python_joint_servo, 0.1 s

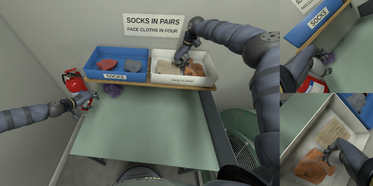R joints 99 29 -118 45 -63 77 113, 653 -332 1180, -10 -52 -85, 17 83 -53, 2, tips 16 33 125, 22 51 126, 8 50 126, -13 47 121, -28 49 109. L joints 72 63 -111 102 -21 -8 98, 541 234 1032, 28 -20 -94, -75 56 -34, 40, tips 15 -19 124, 21 -74 125, 4 -74 125, -12 -75 122, -27 -76 109. Torso joints 914. Base. Head -6 52. Camera 126 -7 1618, 62 -6 -78, -10 -100 0
right.servo_j([1.724, 0.502, -2.051, 0.787, -1.105, 1.345, 1.971])
right.gripper.move(0.002)
right.move_thumb(0.016, 0.033, 0.125)
right.move_index(0.022, 0.051, 0.126)
right.move_middle(0.008, 0.050, 0.126)
right.move_ring(-0.013, 0.047, 0.121)
right.move_little(-0.028, 0.049, 0.109)
left.servo_j([1.265, 1.104, -1.942, 1.776, -0.365, -0.133, 1.709])
left.gripper.move(0.040)
left.move_thumb(0.015, -0.019, 0.124)
left.move_index(0.021, -0.074, 0.125)
left.move_middle(0.004, -0.074, 0.125)
left.move_ring(-0.012, -0.075, 0.122)
left.move_little(-0.027, -0.076, 0.109)
torso.move(0.914)
base.move(0.000, 0.000, 0.000)
head.move(-0.098, 0.900)

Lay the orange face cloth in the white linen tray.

right.servo_j([1.723, 0.495, -2.050, 0.786, -1.105, 1.344, 1.976])
right.gripper.move(0.000)
right.move_thumb(0.020, 0.074, 0.105)
right.move_index(0.018, 0.027, 0.114)
right.move_middle(0.005, 0.039, 0.120)
right.move_little(-0.027, 0.050, 0.109)
left.servo_j([1.264, 1.104, -1.940, 1.775, -0.366, -0.132, 1.709])
left.move_middle(0.004, -0.075, 0.125)
left.move_little(-0.027, -0.077, 0.109)
head.move(-0.101, 0.899)
